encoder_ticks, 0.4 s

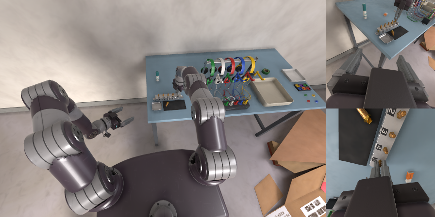R joints 5 68 22 37 -1 48 -121, 622 -242 62, 9 -2 -100, 90 43 7, 7. L joints 22 41 35 109 -70 -65 -8, 444 137 149, 56 -69 -45, -79 -62 -3, 94. Torso joints 774. Camera 13 -12 837, 53 -10 -84, -18 -98 0
2108,2822,2302,2465,2042,2592,677,7,2297,2513,2446,3293,1247,1308,1963,94,774

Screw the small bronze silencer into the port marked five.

2110,2822,2300,2468,2043,2593,1288,0,2297,2513,2446,3294,1248,1307,1961,94,774
